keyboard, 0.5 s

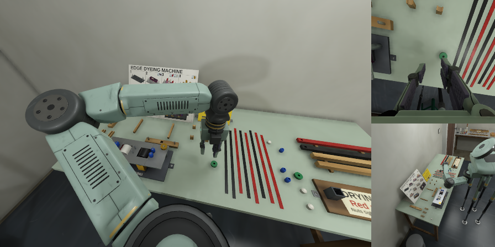R 92 434 294, 0 100 0, 100 0 -2, 36. Base. Camera 552, 0 70 72, 100 0 0

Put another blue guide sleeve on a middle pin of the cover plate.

> d114 f11 s10 e4
